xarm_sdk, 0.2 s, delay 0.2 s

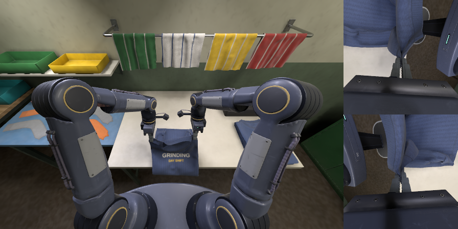R 397 -128 995, -30 1 -95, 95 0 -30, 4. L 393 114 978, -30 0 -95, -95 0 30, 4. Base. Head 0 49. Camera 51 0 1579, 66 0 -75, 0 -100 0
right.set_servo_cartesian([396.6, -128.0, 995.4, -162.3, -0.3, 89.7])
right.set_gripper_position(34)
left.set_servo_cartesian([392.6, 113.8, 977.8, 162.6, 0.0, -90.2])
left.set_gripper_position(32)
base.move(0.0, 0.0, 0.0)
head.move(-0.1, 48.8)

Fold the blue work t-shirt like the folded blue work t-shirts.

right.set_servo_cartesian([426.3, -130.8, 964.4, -156.9, -0.2, 89.7])
right.set_gripper_position(36)
left.set_servo_cartesian([421.5, 111.8, 947.8, 157.3, 0.0, -90.2])
left.set_gripper_position(34)
base.move(0.2, 0.0, 0.0)
head.move(0.1, 48.7)
